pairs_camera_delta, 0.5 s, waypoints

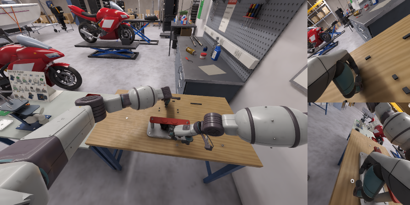R 159 239 643, 1 71 70, -91 -28 30, 12, tips 24 35 133, 26 81 136, 9 54 93. L 115 18 943, 1 71 70, -11 70 -71, 1, tips 24 -41 134, 27 -71 135, 8 -54 84. Base. Camera 670, 0 -72 -70

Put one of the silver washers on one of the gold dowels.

R: position x=+0 y=+0 z=+0 grip=+1 thumb thumb_x=+0 thumb_y=+0 thumb_z=-1 index index_x=+0 index_y=+0 index_z=+0 middle middle_x=+0 middle_y=-1 middle_z=+0 | L: position x=-11 y=-9 z=-35 rotation rx=-0.1 ry=-0.1 rz=+0.1 grip=-1 thumb thumb_x=+0 thumb_y=-3 thumb_z=-1 index index_x=+0 index_y=+4 index_z=-1 middle middle_x=+0 middle_y=-1 middle_z=-2 | base forward=+0 left=+0 turn_left=+0.0
